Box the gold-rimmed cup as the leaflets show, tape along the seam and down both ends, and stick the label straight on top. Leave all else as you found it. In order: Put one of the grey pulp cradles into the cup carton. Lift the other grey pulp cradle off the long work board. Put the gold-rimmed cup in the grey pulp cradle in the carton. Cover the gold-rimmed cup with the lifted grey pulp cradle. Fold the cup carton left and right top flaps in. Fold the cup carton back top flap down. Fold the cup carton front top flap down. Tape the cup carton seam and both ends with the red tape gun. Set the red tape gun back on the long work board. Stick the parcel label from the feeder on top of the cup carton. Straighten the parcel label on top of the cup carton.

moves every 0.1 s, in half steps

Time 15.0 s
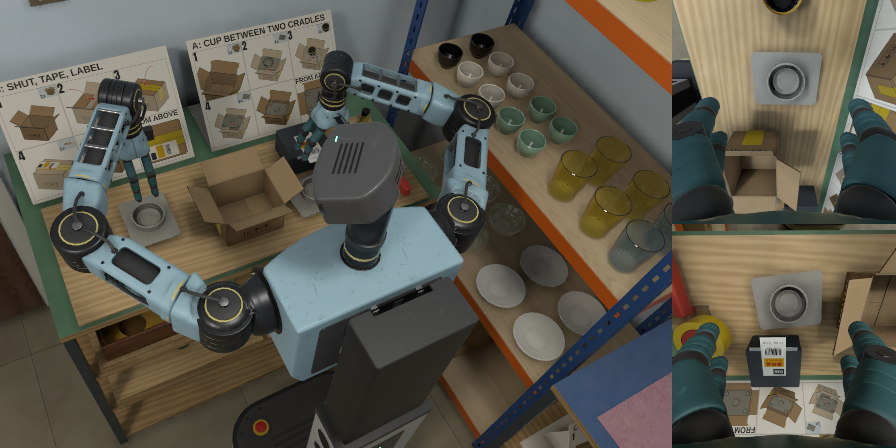C554 R525762501500600500412500453112t519434631i519566631m481566631r481434631e598719484 L420762467500600500453500588112t519566631i519434631m481434631r481566631e419718391

R501516497t500512500i500488500m500488500r500512500 L501518497t500488500i500512500m500512500r500488500
R501538497 L501538497
R501574497t500511500i500489500m500489500r500511500 L501574497t500489500i500511500m500511500r500489500
R501606497t500506500i500493500m500493500r500507500 L501604497t500493500i500507500m500507500r500493500
R501626497t500508501i500488502m500488502r500512502 L501626497t500492501i500512502m500512502r500488502
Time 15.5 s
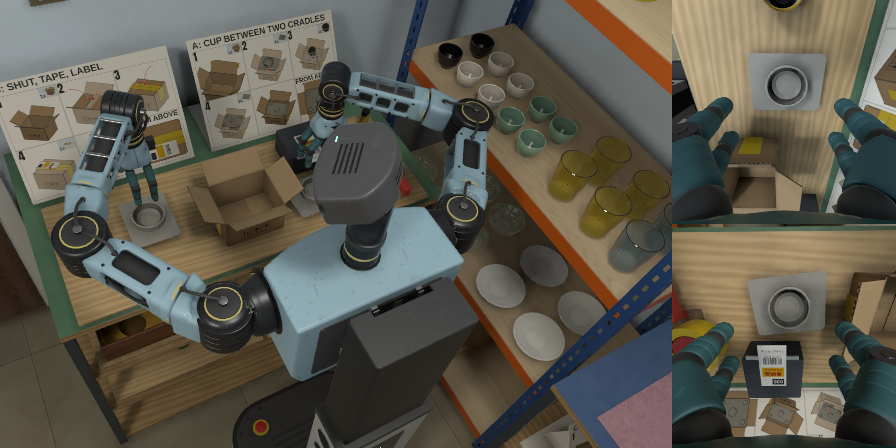C554 R525769501500600500412500453091t519447631i519554631m481554631r481446631e599723484 L420769467500600500453500588091t519553631i519446631m481446631r481554631e418722391

R501630497t500503500i500497500m500497500r500503500 L501630497t500497500i500503500m500503500r500497500
R501612497t500502499i500498499m500497499r500502499 L501612497t500498499i500503499m500502499r500497499
R501586497t500510499i500484499m500484499r500516499 L502586495t500489499i500516499m500516499r500484499
R501552497t500500499i500500499m500500499r500500499 L502552495t500500499i500500499m500500499r500500499
Rt500498500 Lt500502500
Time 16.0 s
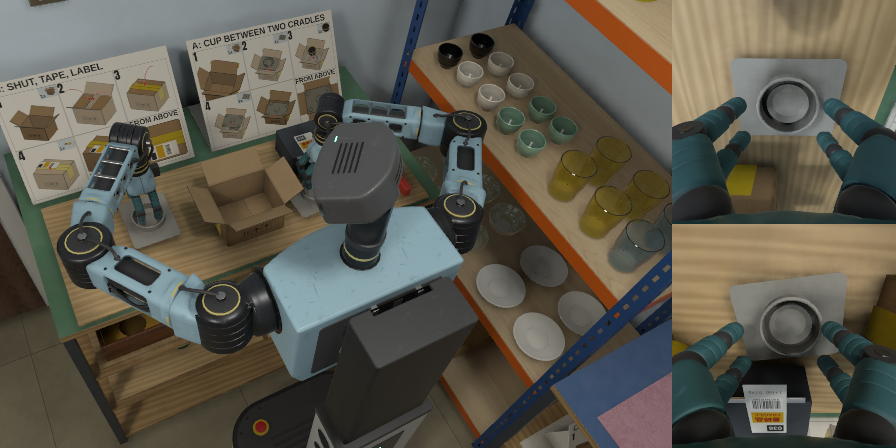C554 R524792501500600499412500453069t519456631i519542632m481542632r481458632e599730483 L420792467500600500453501588069t519543631i519458632m481458632r481542632e419730390

hold
hold
R502500499 Lt500501500
hold
L502500499
R497506497 L503506501
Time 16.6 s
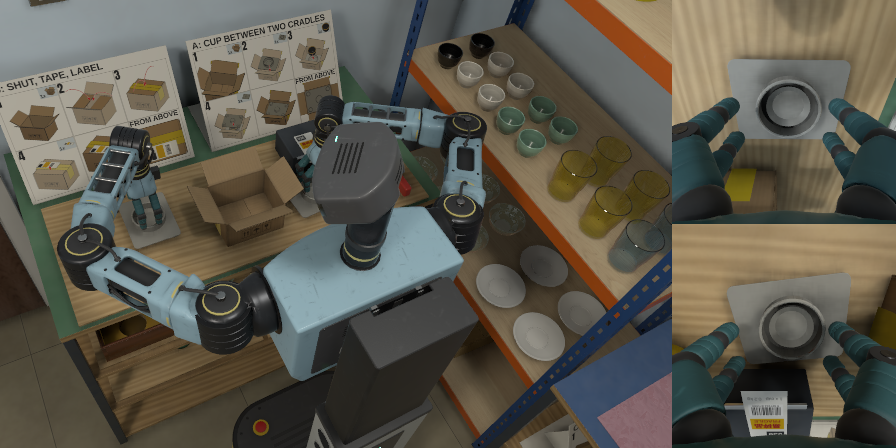C554 R525794501500600500412500453080t519452631i519548631m481548631r481452631e599731483 L420794467500600500453500588080t519548631i519452631m481452631r481548631e419731390

R494512496 L504514505
R490526495 L505526507500498500500
R487536494 L503536509
R489542493 L503542509
R494544494 L504542505501500502500
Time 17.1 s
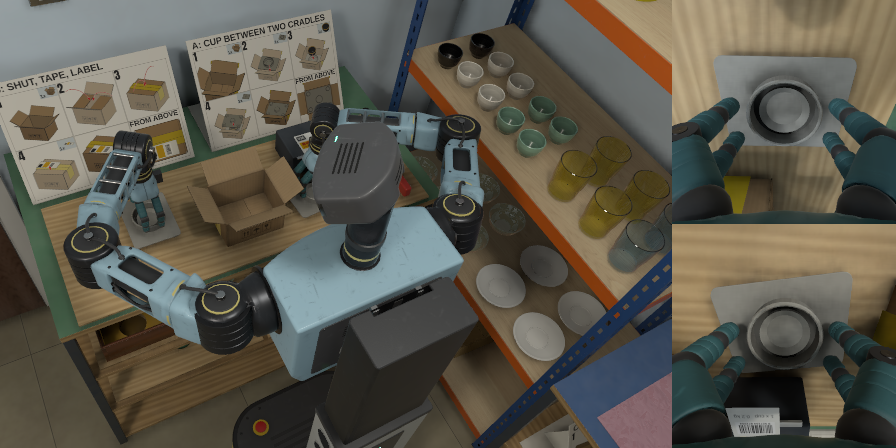C554 R523799500500600500412500453080t519452631i519548631m481548631r481452631e597733483 L420799469500600500452500588080t519548631i519452631m481452631r481548631e420733393

R496536495 L503536501
R499528498 L502526499
R501516497 L501514497
hold
R501502497 L501502497
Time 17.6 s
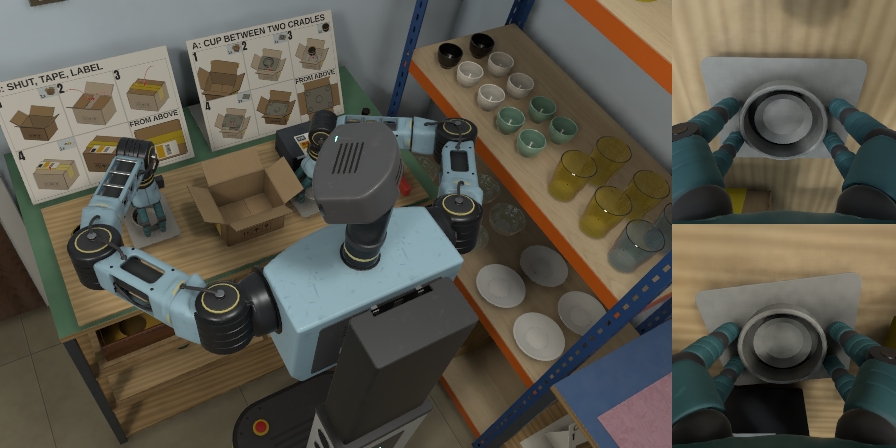C554 R522804500500600500412500452080t519452631i519548631m481548631r481452631e596735483 L420804469500600500453500588080t519548631i519452631m481452631r481548631e421735393

hold
hold
Rt500506500i500494500m500494500r500506500 Lt500494500i500506500m500506500r500494500
Rt500512500i500488500m500488500r500512500 Lt500488500i500512500m500512500r500488500
Rt500512500i500488500m500488500r500512500 Lt500488500i500512500m500512500r500488500
Rt500512500i500488500m500488500r500512500 Lt500497500i500507500m500507500r500488500
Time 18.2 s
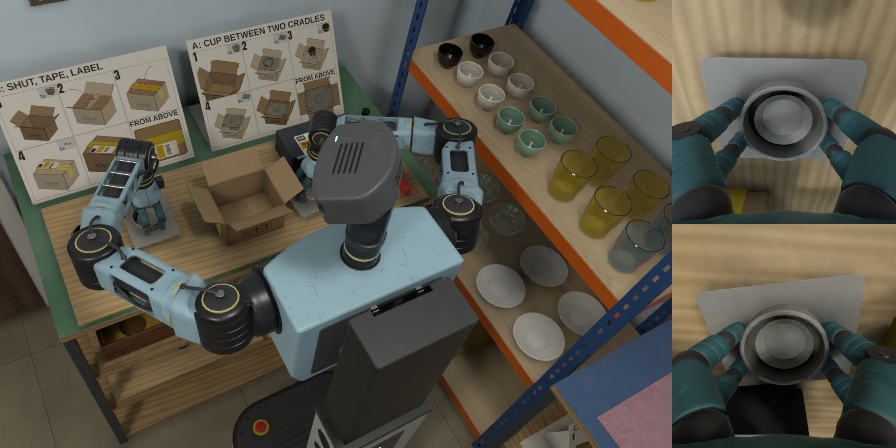C554 R522805500500600500412500453066t519460631i519542631m481542631r481459631e596736483 L420805469500600500453500588067t519541631i519457631m481458631r481541631e421735393

Rt500502500i500496500m500496500r500503500 Lt500498500i500505500m500505500r500496500
Rt500504500i500490500m500490500r500508500 Lt500495500i500510500m500510500r500492500
Lr500493500
Lm500509500
Rm500492499 Lr500492500
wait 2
R505492496 L501490497
R509482495 L501480497
R520462491503502501500 L501458497
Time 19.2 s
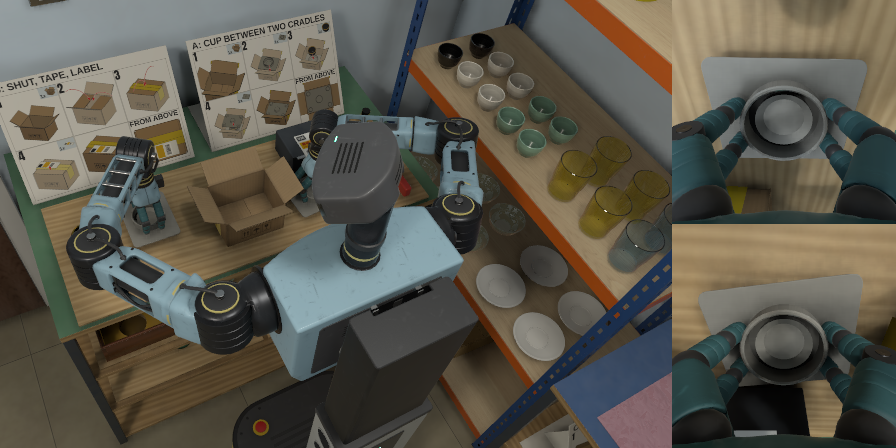C554 R523803500500600500412500452065t519460631i519541631m481541631r481459631e596735483 L420803469500600500453500588066t519541631i519459631m481459631r481541631e421735393

R530442488 L503432497499500498500
R533414484 L503400497
R531390485e531452498 L503374497
R522364490 L502354499
R513348494498500501500 L504346501500504500500
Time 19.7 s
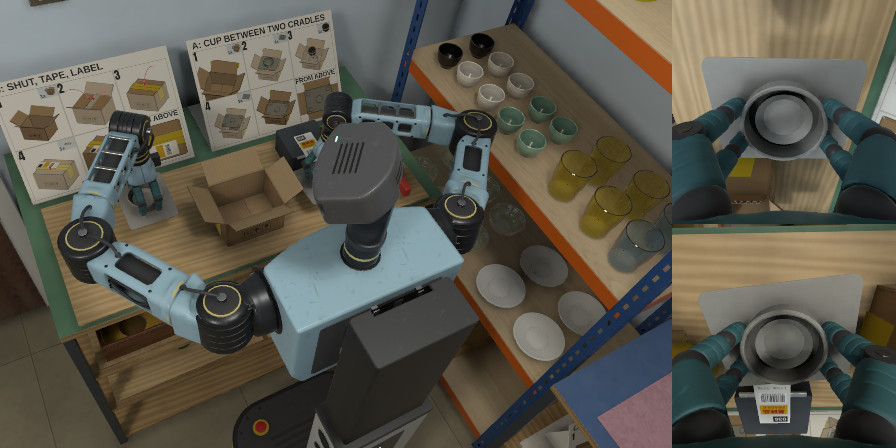C554 R528787498499600501412500453065t519460631i519541631m481541631r481459631e603728482 L421785469500600500453500588066t519541631i519459631m481459631r481541631e419727392

R507348495493500509500 L522358501500518500500
R505360496484500522500 L548382505500536500500
R504392499470502548500 L585420509498566501500
R506424500456504574500 L619454514498590501500
R507448502445506593500 L641478517498608501500
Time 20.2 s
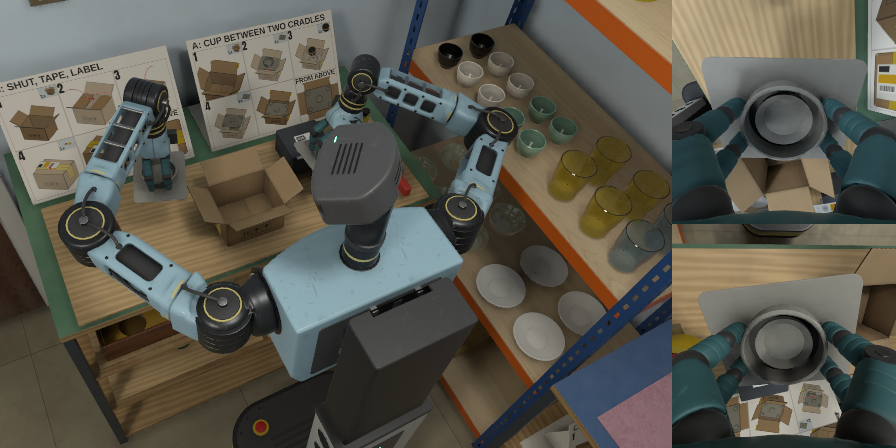C554 R528762497478597488414476456065t519460631i519541631m481540631r481459631e612723480 L431764470500600500480500598066t519541631i519459631m481459631r481541631e421719395

R508460506440508603500 L653490519500616500500
R505464507439508606500 L655494519499618498500
R503466508437508606500 L652496517499618498500
R501468508437508606500 L649498516499618498500
R501470508438508602500 L643502516501614497500
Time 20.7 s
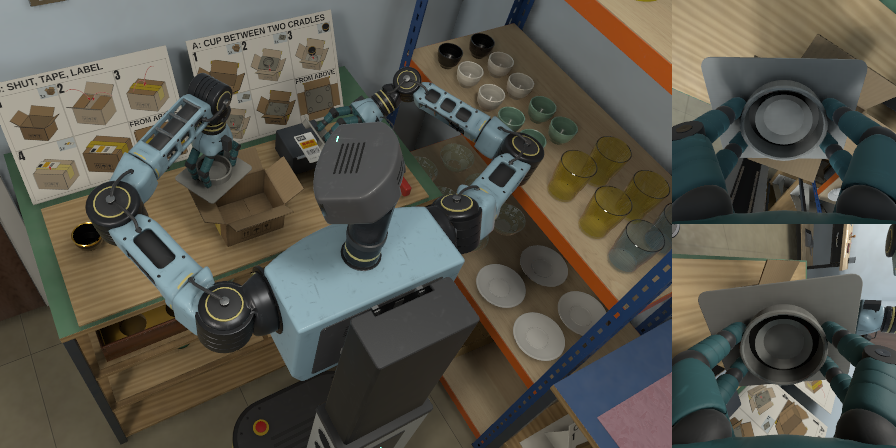C554 R527754496421542455459410487065t519459631i519541631m481540631r481459631e627730470 L464762475499600499563501577066t519541631i519459631m481459631r481541631e429719406

R501476508447508586500 L621518513501594497500
R501482508460506567500 L590538509501570497500
R499490504475504543500 L552546503502540499500
L523544500
L508530497
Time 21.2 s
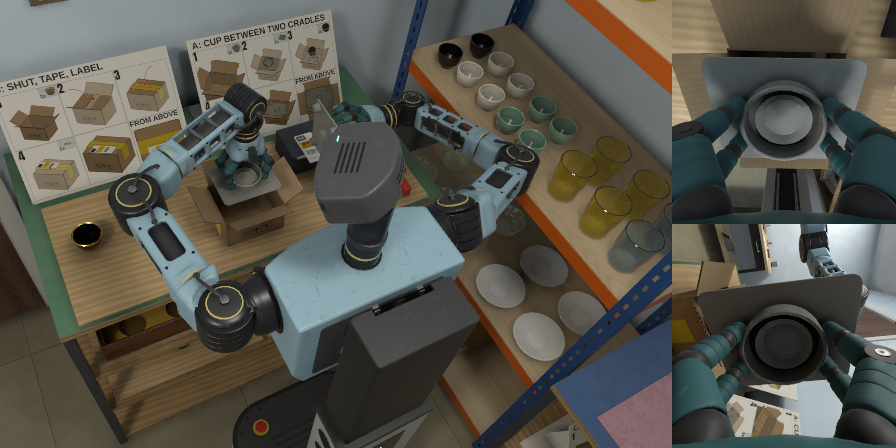C554 R527750497412501453494401509065t519459631i519541631m481540631r481459631e627737468 L478769477500600500588500548066t519541631i519459631m481459631r481541631e436722413

hold
L501506496
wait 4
L499498498
R499498496
R496498495
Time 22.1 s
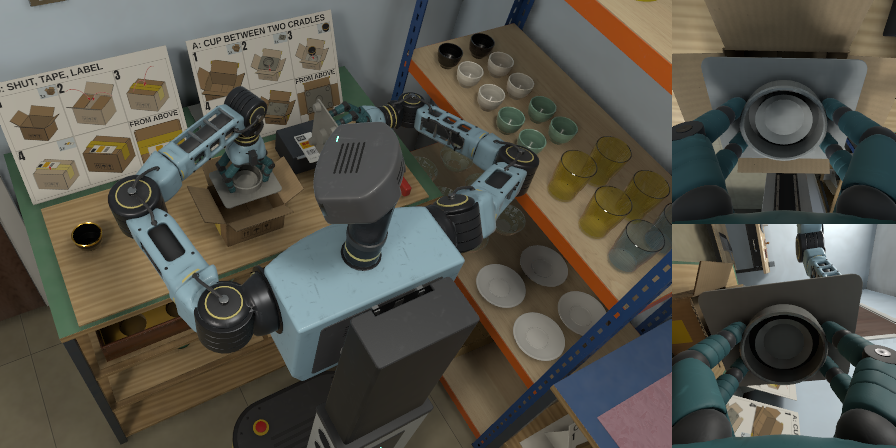C554 R527750497412500453495401509065t519459631i519541631m481540631r481459631e627737468 L479771477500600500588500548066t519541631i519459631m481459631r481541631e436723413

hold
hold
R499498496
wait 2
L501506496
L501516496
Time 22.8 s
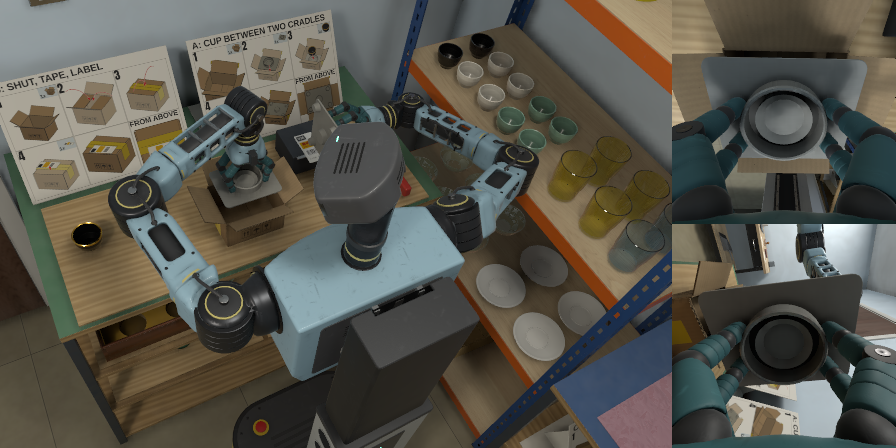C554 R527750497412500453495401509065t519459631i519541631m481540631r481459631e627737468 L479771477500600500588500548066t519541631i519459631m481459631r481541631e436723413

L503530497
L503542497
L503548497
L501552497
L501558496
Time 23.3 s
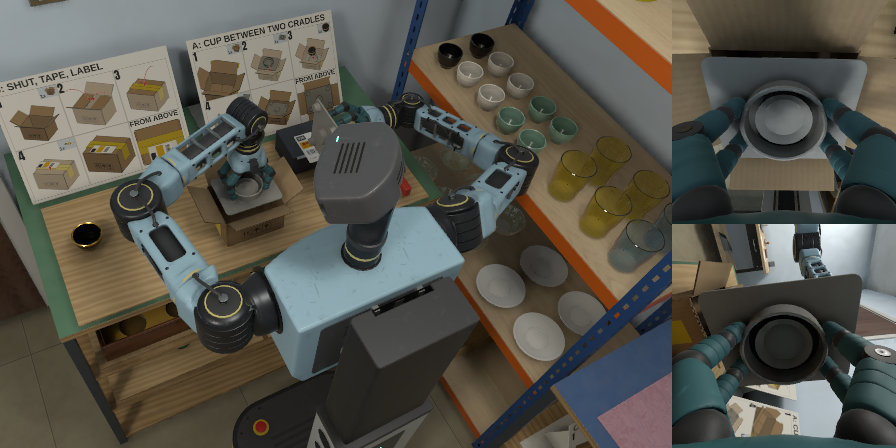C554 R527750497412500453495401509065t519459631i519541631m481540631r481459631e627737468 L479779477500600500588500548066t519541631i519459631m481459631r481541631e436726413

L501568496
L499580496
L499586496
L499584496
L501576496500498500500
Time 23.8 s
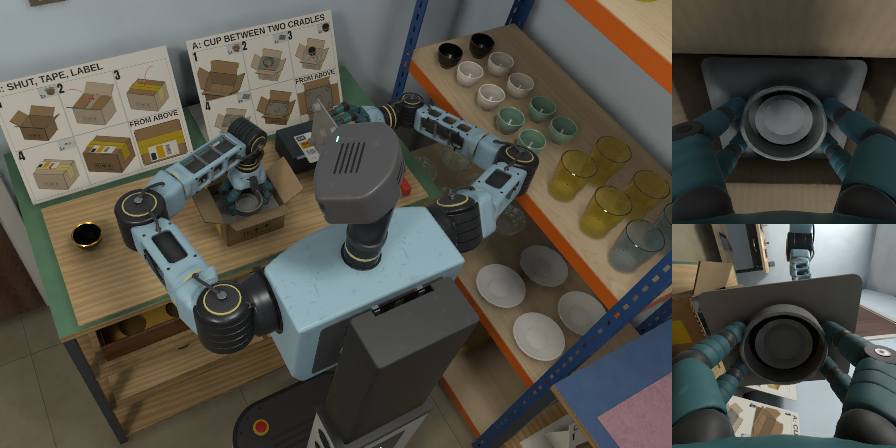C554 R527750497412500453495401509065t519459631i519541631m481540631r481459631e627737468 L479794477500600500588500548066t519541631i519459631m481459631r481541631e437733413

L499558496500488500500
L499538498500474500500
L499520498502456499500
L499508498502442499500
L497502499502432499500
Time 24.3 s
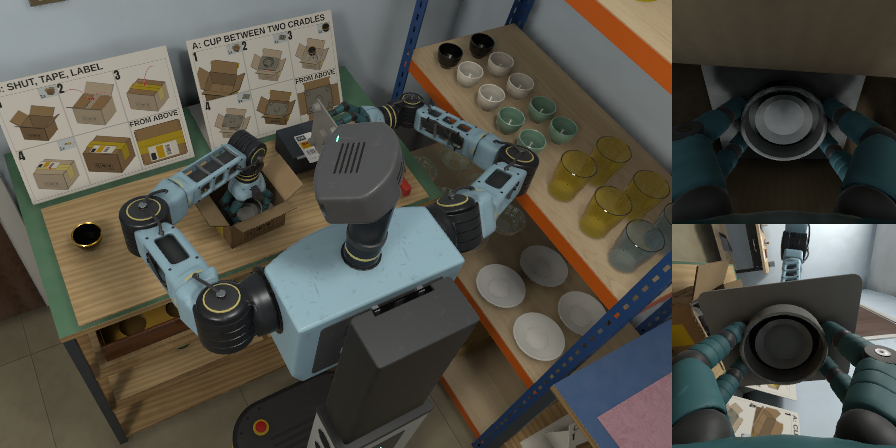C554 R527750497412500453495401509065t519459631i519541631m481540631r481459631e627737468 L479802477500600500577500564066t519541631i519459631m481459631r481541631e438737413

L497500499500428500500
L497500499500426500500
L497498499500428500500
L497498497500428500500
L497498497500428500500
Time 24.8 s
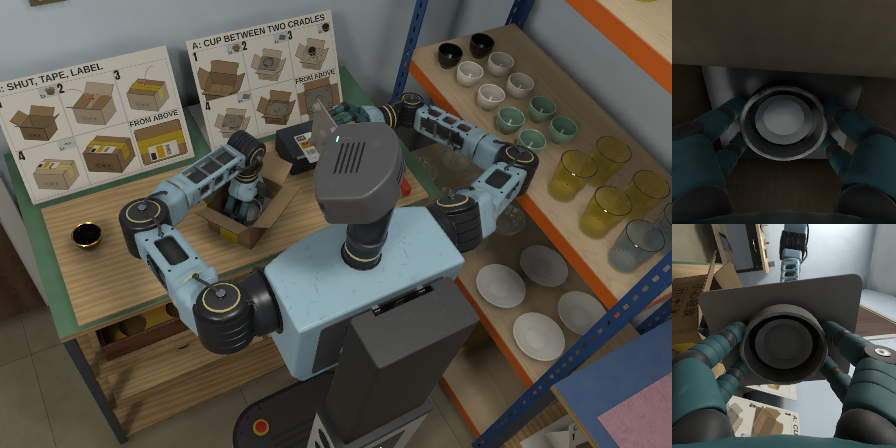C554 R527750497412500453495401509065t519459631i519541631m481540631r481459631e627737468 L479802477500600500541500591066t519541631i519459631m481459631r481541631e438738413

L499498496500426500500
L499498498500426500500
L499500498500426500500
L499500498500432500500
L499500498500454500500
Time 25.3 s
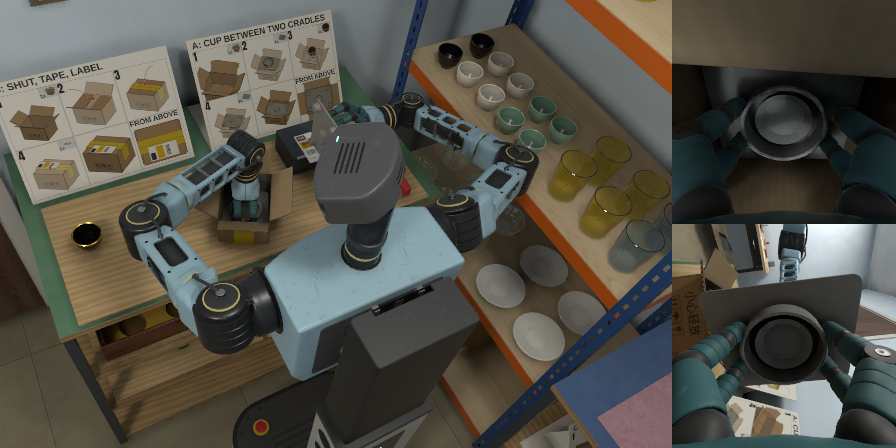C554 R527750497412500453495401509065t519459631i519541631m481540631r481459631e627737468 L479802477500600500488500599066t519541631i519459631m481459631r481541631e438739412

L499502496500480500500
L499502496500498500500
L499502496500506500500
hold
hold
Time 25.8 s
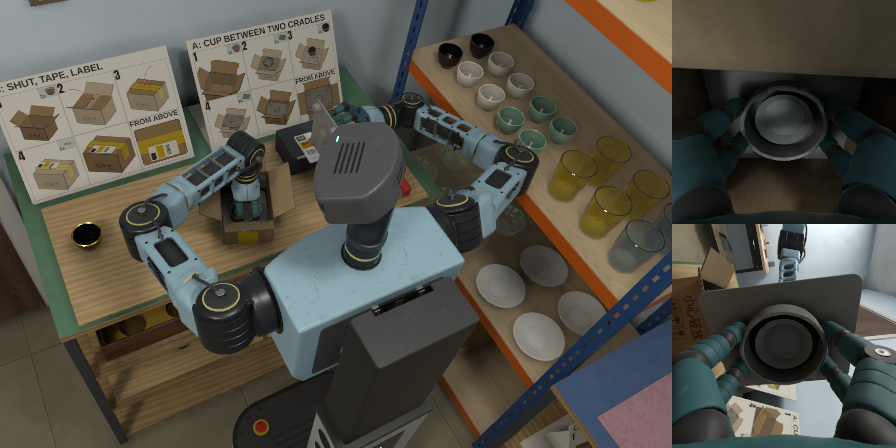C554 R527750497412500453495401509065t519459631i519541631m481540631r481459631e627737468 L479803477500600500481500598066t519541631i519459631m481459631r481541631e438740412

hold
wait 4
L497498497
hold
hold
hold
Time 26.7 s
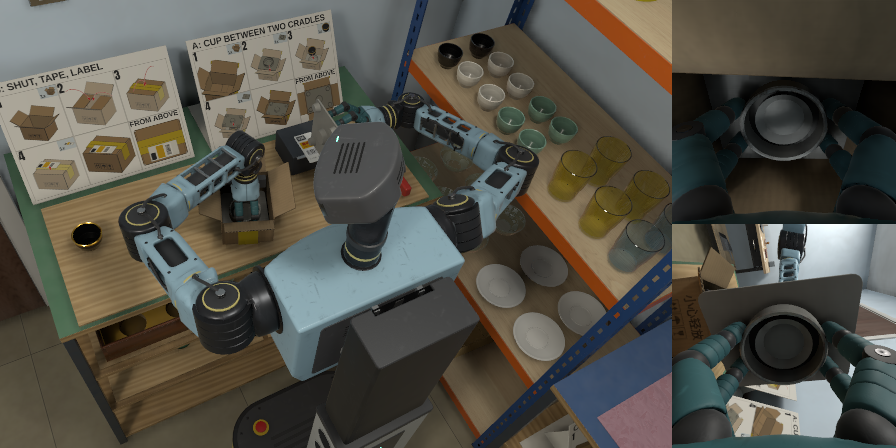C554 R527750497412500453495401509065t519459631i519541631m481540631r481459631e627737468 L478803477500600500481500598068t519542631i519458631m481458631r481542631e438740412

Lt500496500i501506500m501506500r501494500
Lt500499500i500502500m500502500r500498500
Lt500501500i500499500m500499500r500501500
Lt500503500i500497500m500497500r500503500
Lt500504500i500496500m500496500r500504500
hold
Lt500503500
hold
L501498497r500501500
L501490497
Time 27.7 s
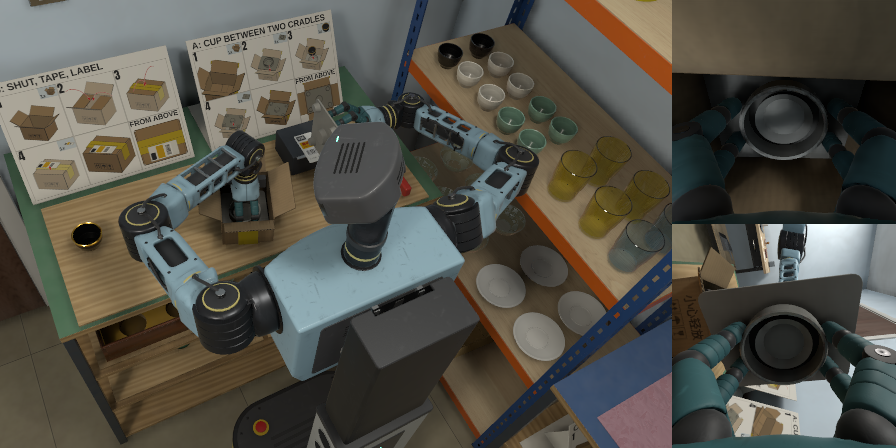C554 R527750497412500453495401509065t519459631i519541631m481540631r481459631e627737468 L478803477500600500481500598076t519547631i519454631m481454631r481546631e438740412

L499478498
L499456498
L499432496
L499396496
L499366496
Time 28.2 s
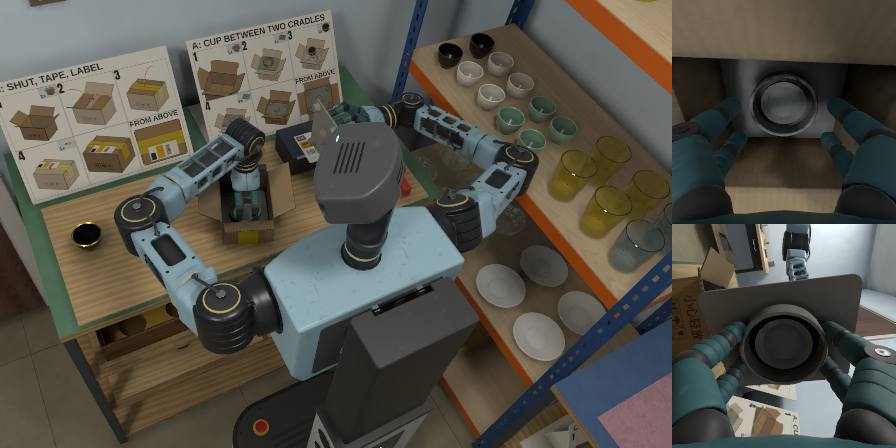C554 R527750497412500453495401509065t519459631i519541631m481540631r481459631e627737468 L478791477500600500481500598077t519547631i519454631m481454631r481546631e437736412

L494352496
L484354491
L453384480
L417420469
L382458458
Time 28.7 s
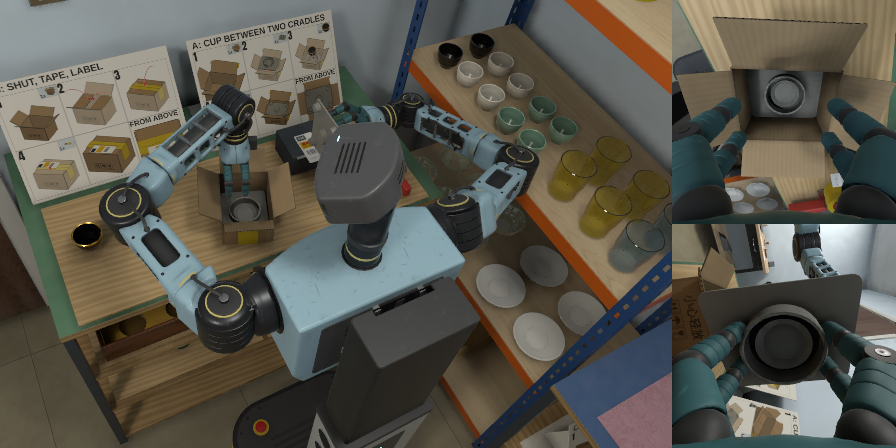C554 R527750497412500453495401509065t519459631i519541631m481540631r481459631e627737468 L471767474500600500481500598077t519547631i519454631m481454631r481546631e433725410

L358484452
L346498447
L341504445500498500500
L341508445
L341508443
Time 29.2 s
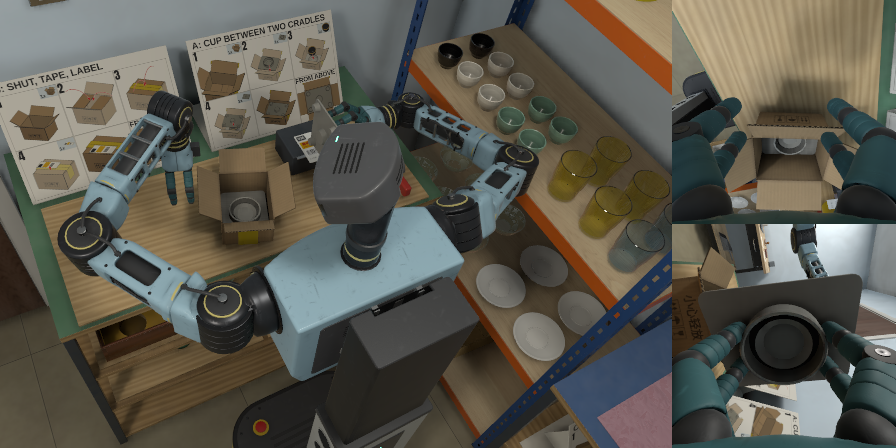C554 R527750497412500453495401509065t519459631i519541631m481540631r481459631e627737468 L441767465501600500481500598077t519547631i519454631m481454631r481546631e420725393

L341508443
L341506443
L341506445
L341508445
L344510446
